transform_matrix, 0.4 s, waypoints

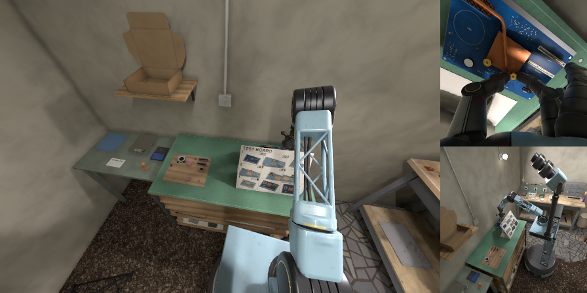R 816 -65 886, 0 1 -100, 57 -82 -1, 11, tips 0 -18 176, 30 106 170, 0 16 178, -30 106 170. Base. Head 15 48. Camera 16 224 1742, 65 17 -74, 26 -97 0
matrix: 0.822 0.570 0.001 0.816 0.570 -0.822 0.009 -0.065 0.006 -0.007 -1.000 0.886; gripper: 0.011; thumb: 0.000 -0.018 0.176; index: 0.030 0.106 0.170; middle: 0.000 0.016 0.178; ring: -0.030 0.106 0.170
base: 0.000 0.000 0.000
head: 0.260 0.836

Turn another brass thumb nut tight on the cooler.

matrix: 0.965 0.261 0.000 0.817 0.261 -0.965 0.008 -0.065 0.002 -0.008 -1.000 0.885; gripper: 0.013; thumb: 0.000 -0.019 0.175; middle: 0.000 0.017 0.178; ring: -0.030 0.106 0.171
base: 0.000 0.000 0.001
